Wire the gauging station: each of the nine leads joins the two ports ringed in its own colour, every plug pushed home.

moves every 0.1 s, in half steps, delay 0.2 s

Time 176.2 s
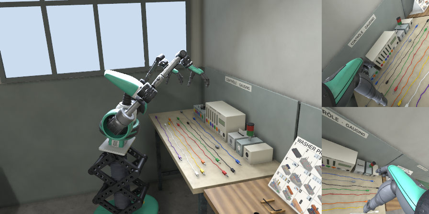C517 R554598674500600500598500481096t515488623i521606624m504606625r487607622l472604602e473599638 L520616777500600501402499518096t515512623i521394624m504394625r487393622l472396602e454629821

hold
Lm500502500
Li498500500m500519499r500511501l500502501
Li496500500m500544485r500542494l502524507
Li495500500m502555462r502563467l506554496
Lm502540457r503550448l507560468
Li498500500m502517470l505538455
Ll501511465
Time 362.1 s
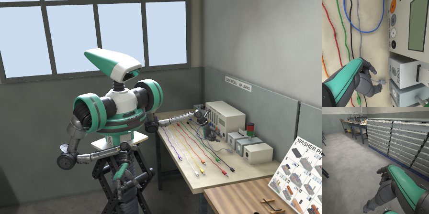C517 R451689524543580458430500429072t515488623i515606624m506543574r490540566l478539560e366668573 L588693670572544446514415450020t515478625i515429625m506456574r490460566l478461559e473665684

L492492494534518497500
L495492494534518497500
L495490494534520497500
L493492492533520498500e499478527
L493490492531518497500e501478526
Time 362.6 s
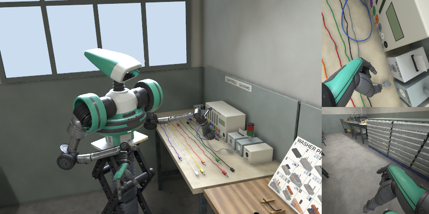C517 R451689524543580458430500429072t515488623i515606624m506543574r490540566l478539560e366668573 L586691668565558450501434425020t515478625i515429625m506456574r490460566l478461559e473661689

L493492492533518495500
L493492492534518497500
L492492491534518497500
L492492491534518497500
L492490491534520497500
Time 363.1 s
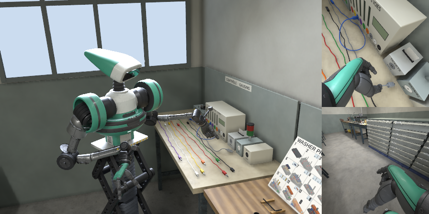C517 R451690524543580458430500429072t515488623i515606624m506543574r490540566l478539560e366668573 L584690667559570459485460410020t515478625i515429625m506456574r490460566l478461559e473656695

L492490491534520497500e510476523
L490490488534518497500
L488488486531516497500
L483484483527516498500
L483484483521512497500
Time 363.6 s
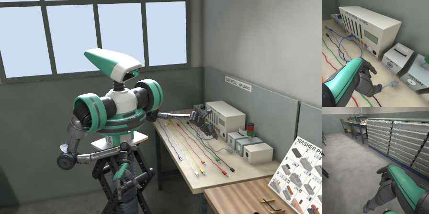C517 R451690524543580458430500429072t515488623i515606624m506543574r490540566l478539560e366668573 L581688665555579472468489406020t515478625i515429625m506456574r490460566l478461559e475651700

L488490489511506498500
hold
hold
L517512498495498504500t500498500i500501500
L533524495490494506500t500495499i500503499e535512491
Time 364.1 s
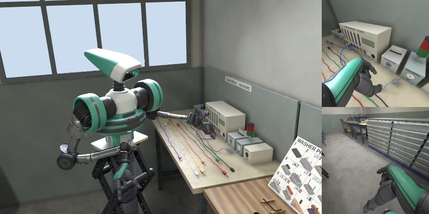C517 R451689524543580458430500429072t515488623i515606624m506543574r490540566l478539560e366668573 L578685662555581478462501408020t515478625i515429625m506456574r490460566l478461559e475650701

L540530494481490511500t501488498i501510498m500500498r500500498l501499498
L539530496475486517500t500497500i500502500m500501500r499500500l501500500
L539526496470484518500t501493499i501507499m500500499r500500499l500500499
L537526497470484518500t499506501i499496501m500500502r500500501l500500501
L537528497470484518500m500500501
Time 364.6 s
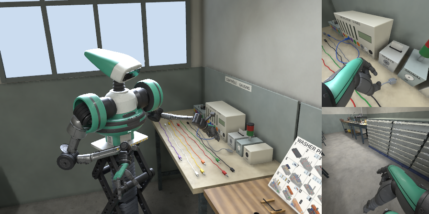C517 R451689524543580458430500429072t515488623i515606624m506543574r490540566l478539560e366668573 L587692661549582471470484406010t515470624i516434625m506457573r490460565l479461559e485655696

L539530496475486517500e543512476
L533526495482490510500t500503500e537506481
L526518496491494505500
L514510498
hold
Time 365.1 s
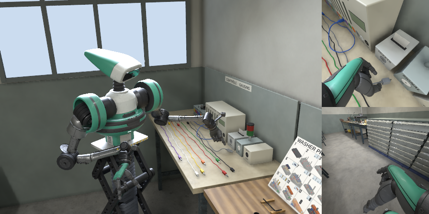C517 R451689524543580458430500429072t515488623i515606624m506543574r490540566l478539560e366668573 L596699660543580459484462409016t515475624i515431625m506456574r490460566l479461559e494658691

hold
hold
hold
L505510493495496504500
L511518488491494505500
L513526484491492505500
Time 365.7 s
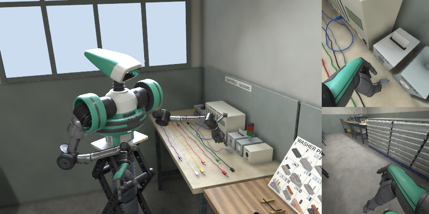C517 R451689524543580458430500429072t515488623i515606624m506543574r490540566l478539560e366668573 L597700660543580459485461409017t515476624i515431625m506457574r490460566l479461559e495658690

L510528484493494504500
L504526486495496504500
L501518492
L500508494
hold
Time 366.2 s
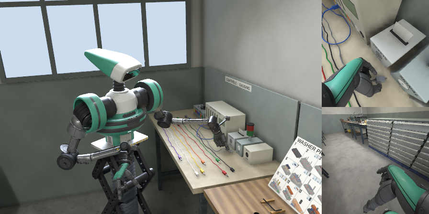C517 R451689524543580458430500429072t515488623i515606624m506543574r490540566l478539560e366668573 L599706656542580456492455411017t515476624i515431625m506456574r490460566l479461559e498660686

hold
hold
Lt500495500i500504500
hold
Lt500495500i500505500
Lt500496500i500505500
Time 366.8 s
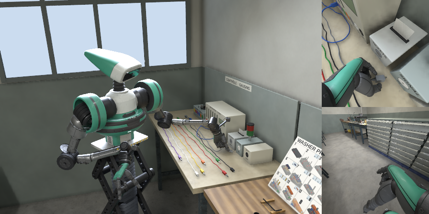C517 R451689524543580458430500429072t515488623i515606624m506543574r490540566l478539560e366668573 L599707655542580456492455411012t515472624i515434625m506457574r490460566l479461559e498661685

Lt500496500i500505500
Li500505500
Lt501500500i500501500
Lt501493498i501507498m500500499r500500499l500500499
Lt501486496i502514495m500500497r500500497l500500497
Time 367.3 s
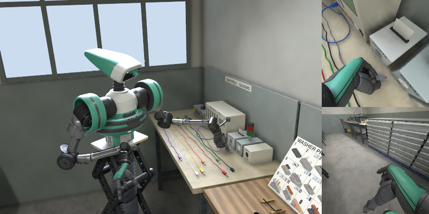C517 R451689524543580458430500429072t515488623i515606624m506543574r490540566l478539560e366668573 L599707655542580456492455411007t515469625i515439626m506457574r490460566l479461559e498661685

Lt501482494i503517493l501500497
Lm500500497r500500497
Lt502481494i503517494m500500497r500500497l501499498
Lm500500497l500500498
Lt502482494m500500497r500500497l500500498
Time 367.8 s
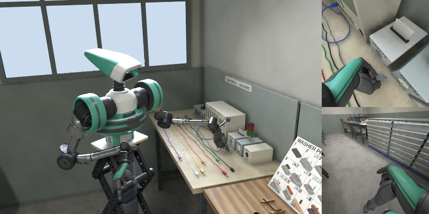C517 R451689524543580458430500429072t515488623i515606624m506543574r490540566l478539560e366668573 L599707655541580456492455411004t515468624i516440625m506456571r490460562l479461556e498661685

Lm500500497l500500498
L498492501i503518493m500500497r500499497l500499498
L497476500
L487462498496498498500m500500497l500499498e494494511
L474454494490494498500r500499499
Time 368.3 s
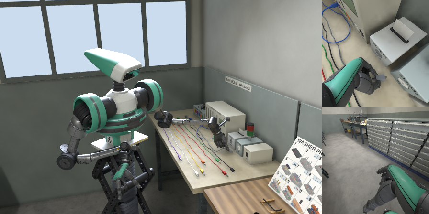C517 R451689524543580458430500429072t515488623i515606624m506543574r490540566l478539560e366668573 L599706655542580456492455411004t515467624i516440625m507456566r490459558l479460553e498661686

L465458493482490497500
L466470495473486497500m500499499r499499499l500499499
L472480498469482498500
L474486501468482496500
L477486504468482496500r500499499
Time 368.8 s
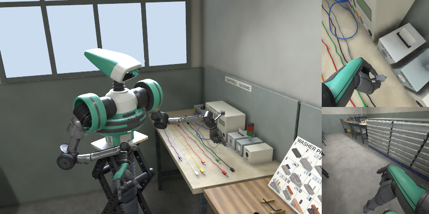C517 R451689524543580458430500429072t515488623i515606624m506543574r490540566l478539560e366668573 L592696654547571448498442418004t515467624i516440625m507456563r490458557l478458551e491662687

L478486508469482495500
L479486510469482495500e459512486
L481488514468482496500
L487488519468482496500
L490490522468482496500
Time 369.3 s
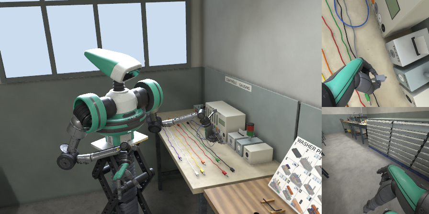C517 R451689524543580458430500429072t515488623i515606624m506543574r490540566l478539560e366668573 L587691656560551439508420441005t515467624i516440625m507455563r490457556l478458551e478667681

L493492522469482495500e471506488
L496494522469482495500e473496502
L498494525469482495500e477496504
L499498527468482496500e482502492
L504504526466482495500e489510481
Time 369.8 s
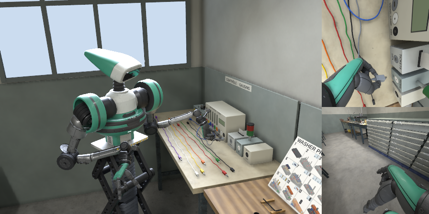C517 R451689524543580458430500429072t515488623i515606624m506543574r490540566l478539560e366668573 L586688662572531438512406468005t515467624i516440625m507455563r490457556l478458551e471668679

L508508522468482493500
L515518521469484495500
L524530522470484496500
L531540521479488497500
L534546515490494498500
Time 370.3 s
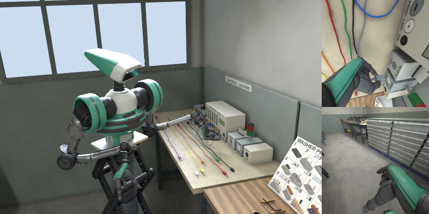C517 R451689524543580458430500429072t515488623i515606624m506543574r490540566l478539560e366668573 L589691668582511444511401497005t515467624i516440625m507455563r490457556l478458551e471671673

L530540511
L524530506
L514518501
hold
L500500500
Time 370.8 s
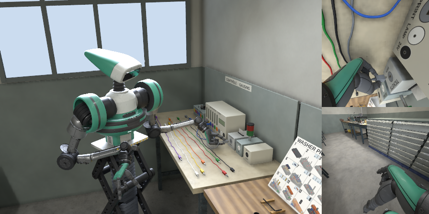C517 R451689524543580458430500429072t515488623i515606624m506543574r490540566l478539560e366668573 L596700670583507445510401502005t515467624i516440625m507455563r490457556l478458551e477671672

hold
hold
L506498500502486496500
L511496498503474495500
L513496497503476495500
L510496499
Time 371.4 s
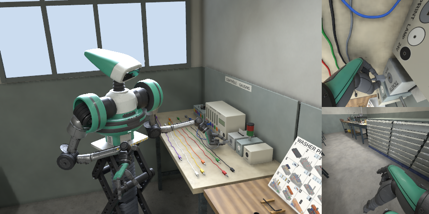C517 R451689524543580458430500429072t515488623i515606624m506543574r490540566l478539560e366668573 L597700671587507451509400502005t515467624i516440625m507455563r490457556l478458551e476673669

L506500500499496498500
L504502502
L503504500
L502502499
L502502499
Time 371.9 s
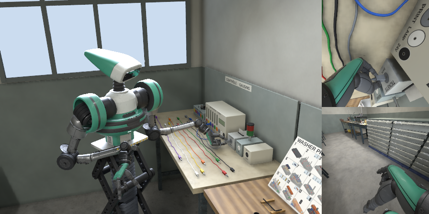C517 R451689524543580458430500429072t515488623i515606624m506543574r490540566l478539560e366668573 L599700671591505458506400502005t515467624i516440625m507455563r490457556l478458551e476673667

L502504499
L503502497
L503500497500502500500
L503498497500504500500
L503498497501504502500
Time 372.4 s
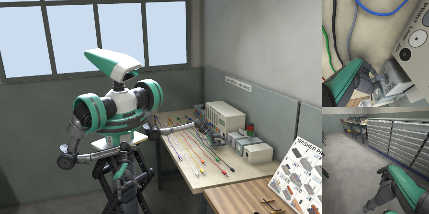C517 R451689524543580458430500429072t515488623i515606624m506543574r490540566l478539560e366668573 L600701670591505458506400502004t515467624i516440625m507455563r490457556l478458551e476673667

L503498500500506500500
L503498503500510500500t504482494
L505500506500512500500
L505498506500510500500
L505498503500506500500
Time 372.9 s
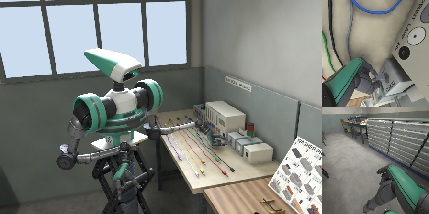C517 R451689524543580458430500429072t515488623i515606624m506543574r490540566l478539560e366668573 L600700670588505453507400501004t515467624i516440625m507455563r490457556l478458551e478672669

hold
hold
L504496502t504477491i504522491
L505492503503500500500t504476490i504523490
L507492505501500502500i503524490
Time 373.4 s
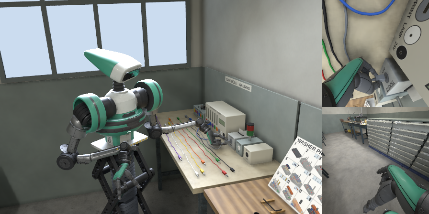C517 R451689524543580458430500429072t515488623i515606624m506543574r490540566l478539560e366668573 L600700671586506449507400501004t515467624i516440625m507455563r490457556l478458551e479672670

L511492504500500503500t503477491i501525489
hold
hold
hold
L513492502500498503500t505471487i504532484
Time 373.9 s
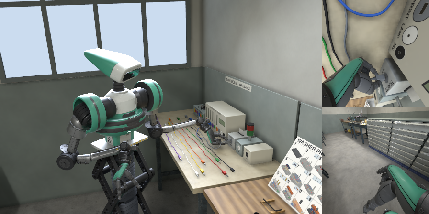C517 R451689524543580458430500429072t515488623i515606624m506543574r490540566l478539560e366668573 L600700671586508449510400500003t516466624i518439626m507455563r490457556l478458551e480672672

L515490503500498506500t506469486i505533483
L515490503
Lt506469485
hold
hold
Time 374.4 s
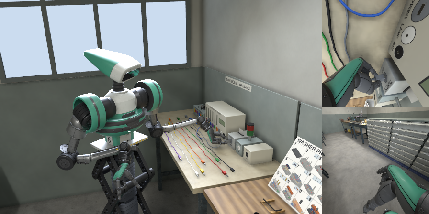C517 R451689524543580458430500429072t515488623i515606624m506543574r490540566l478539560e366668573 L600699672585511449513401501003t516466624i515439625m507455563r490457556l478458551e481671673

L517494498501498502500t506467484i508536481
L519494497504498505500t506466483i508536480
L518496503503498503500
L519500507500498503500
L518498506
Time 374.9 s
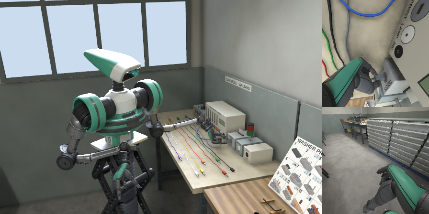C517 R450689524543580458430500429072t515488623i515606624m506543574r490540566l478539560e366668573 L601699671585514450516401499003t515465623i515439625m507455563r490457556l478458551e482671673

L518496500t506466483
hold
hold
L517496501
hold
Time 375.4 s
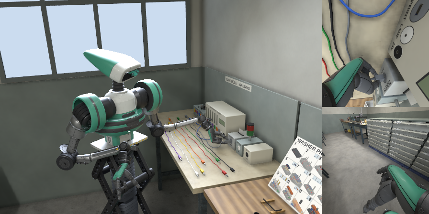C517 R450689524543580458430500429072t515488623i515606624m506543574r490540566l478539560e366668573 L601699672585515450517402500003t514465623i515439625m507455563r490457556l478458551e483671674

hold
L520494499500498500500
L523492499
L523494502498498501500
L519500507500498503500
L518498506
L518496503
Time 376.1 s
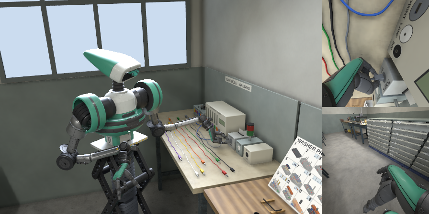C517 R450689524543580458430500429072t515488623i515606624m506543574r490540566l478539560e366668573 L602699672585517450520402501002t512464623i515438625m507455563r490457556l478458551e485670674

L520496501
hold
hold
L521494500
L524494500500498500500
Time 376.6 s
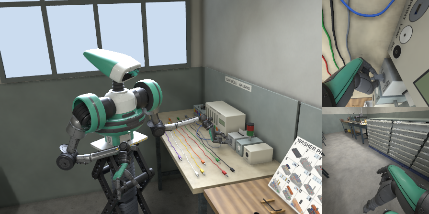C517 R450689524543580458430500429072t515488623i515606624m506543574r490540566l478539560e366668573 L602699672585518450521402501002t512463622i515437626m507455563r490457556l478458551e485670674

L522496504498498501500
L522498510
L522498507500498500500
L523496502
L523494499t509470485i508541479
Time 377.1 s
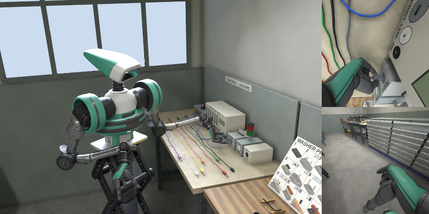C517 R450690524543580458430500429072t515488623i515606624m506543574r490540566l478539560e366668573 L602699673585519450523403502001t510461622i515436626m507455563r490457556l478458551e486670675

hold
hold
L521496500502498496500
hold
L517494501
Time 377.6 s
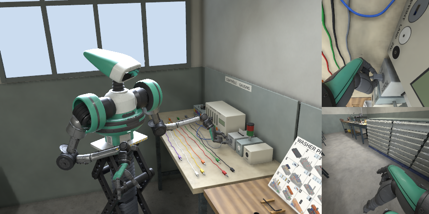C517 R450689524543580458430500429072t515488623i515606624m506543574r490540566l478539560e366668573 L603699672585520451523403502000t509460621i515435626m507455563r490457556l478458551e487670675

hold
hold
L518490500499498498500
L520488499496498501500
L520490504
L519494507499498498500
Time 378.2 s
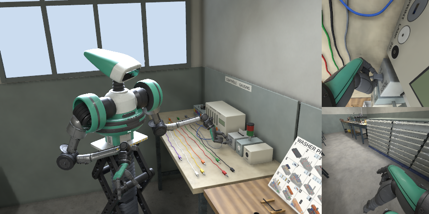C517 R451689524543580458430500429072t515488623i515606624m506543574r490540566l478539560e366668573 L603699672585520451524403502000t509459621i515434626m507455563r490457556l478458551e487670675

L518492506
L518490503
hold
hold
hold
